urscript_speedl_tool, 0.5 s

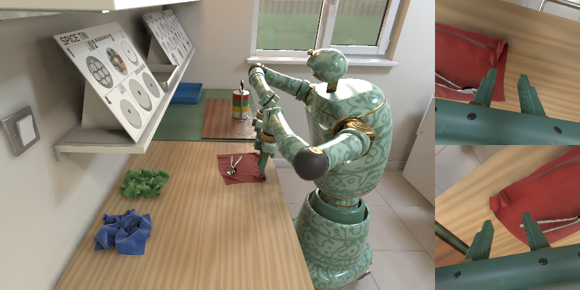R 199 592 1145, -14 99 1, -32 -3 -95, 44. L 185 592 937, -13 99 2, -1 1 -100, 33. Base. Camera 676, 1 47 88, 100 -2 0

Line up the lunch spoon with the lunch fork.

speedl(in_tool([-0.094, 0.051, -0.017, 0.07, 0.13, 0.54]), a=5) # right
rq_move(132) # right
speedl(in_tool([-0.079, 0.044, -0.020, 0.00, 0.13, 0.00]), a=5) # left
rq_move(178) # left
set_base([0.000, 0.000, 0.000])
